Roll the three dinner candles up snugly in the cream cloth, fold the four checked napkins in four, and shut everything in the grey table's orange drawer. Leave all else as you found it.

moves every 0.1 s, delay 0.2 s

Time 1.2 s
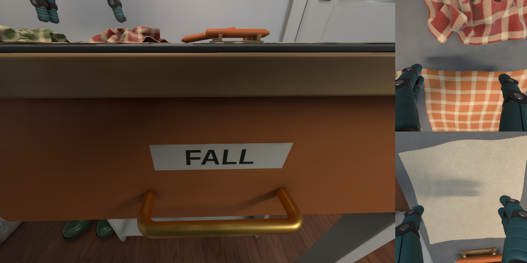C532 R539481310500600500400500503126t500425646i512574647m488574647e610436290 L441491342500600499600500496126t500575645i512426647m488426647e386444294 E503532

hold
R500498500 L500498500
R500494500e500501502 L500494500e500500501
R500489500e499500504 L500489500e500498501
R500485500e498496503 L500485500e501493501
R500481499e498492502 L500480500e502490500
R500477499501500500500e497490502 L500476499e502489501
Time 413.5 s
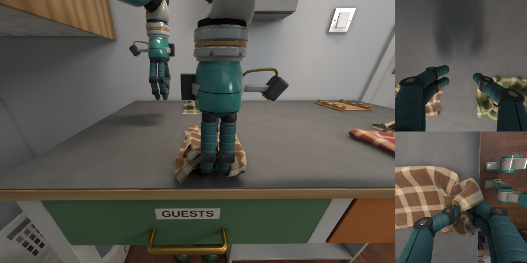C525 R503536295500600502499502400000t500495642i512507644m488508645e577465298 L472521363500600500507500600040t500529645i512472647m488472647e429459301 E500525

hold
Rm500485493
hold
R500499500501500500500 L501500499t500497501i500503500m500503500
R500497501 L506502494t500496499i500504499m500504499
R500496503501500500500 L511504489t500498500i500503500m500503500
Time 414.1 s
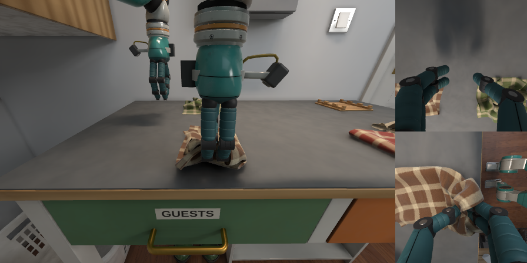C525 R503533296500600502499502400000t500495642i512507645m488508645e578463297 L472521363500600500507500600040t500529645i512472647m488472647e429459301 E500525

R500494504502500500500 L516505485t500499500m500501500
R500493505503500500500 L519506482
R500493505 L520507480
R500494506502500500500 L521507480
R500494506502500500500 L520508481
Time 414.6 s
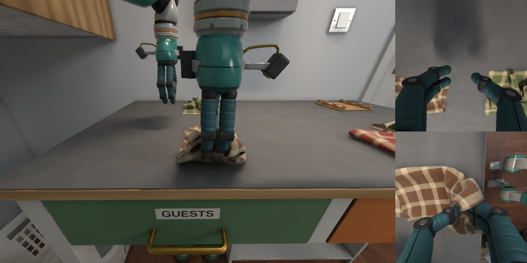C525 R503530299500600506499506400000t500495642i512507645m488508645e578461297 L479523355500600500507500600034t500526645i512475647m488475647e428459301 E500525

R500494506502500500500 L519509482501500499500e502500501
R500494506502500500500 L516510483503501499500e499498500
R500495507502500500500 L516511483505501499500
R500496507502500500500 L515513484507502500500
R500496506502500500500 L514515485508502500500
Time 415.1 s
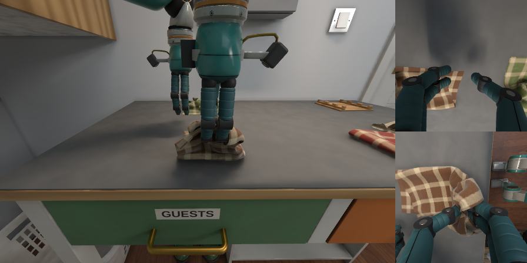C525 R503527302500600509499509400000t500495642i512507645m488508645e578459297 L489528345501600503508497600034t500526645i512475647m488475647e428459301 E500525

R500496505502500500500 L511513488508502499500
R500497504 L507512491506502499500
L504507495503501499500
hold
hold
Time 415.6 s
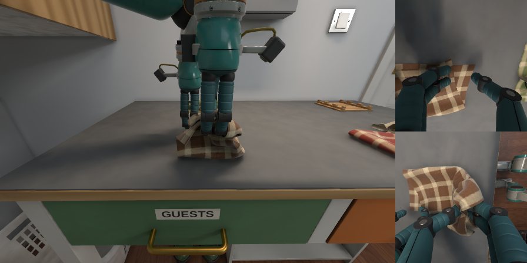C525 R503525305500599512499512401000t500495642i512507645m488508645e578458297 L495535339502599515511484598034t500526645i512475647m488475647e427461301 E500525

hold
L499504500
L499507500
L500507500
L501506501
L501504503
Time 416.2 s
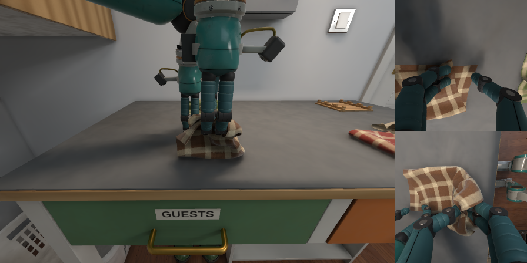C525 R503525305500599512499512401000t500495642i512507645m488508645e578458297 L495537339502599516511484598034t500526645i512475647m488475647e426462301 E500525

L501501505
L502501507
L503501508
L503501509
L503501510
